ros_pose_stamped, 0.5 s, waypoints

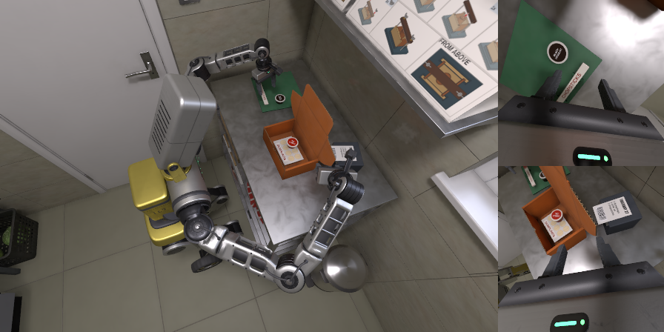R 531 -184 208, 32 63 -71, 89 -45 0, 56. L 537 334 117, 14 -9 -99, -97 -21 -11, 69. Base. Camera 129 -431 933, 18 43 -88, 93 -38 0
right_pose: {position: {x: 0.5311, y: -0.1835, z: 0.2078}, orientation: {x: -0.787, y: -0.484, z: -0.325, w: 0.201}}
right_gripper: {position: 0.0556}
left_pose: {position: {x: 0.5370, y: 0.3340, z: 0.1166}, orientation: {x: -0.774, y: 0.628, z: -0.082, w: 0.007}}
left_gripper: {position: 0.0695}
base: {forward: 0.0000, left: 0.0000, turn_left: 0.000}

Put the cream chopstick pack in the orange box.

right_pose: {position: {x: 0.5311, y: -0.1836, z: 0.2077}, orientation: {x: -0.787, y: -0.484, z: -0.325, w: 0.201}}
left_pose: {position: {x: 0.5490, y: 0.3913, z: 0.1037}, orientation: {x: -0.652, y: 0.758, z: 0.012, w: 0.016}}
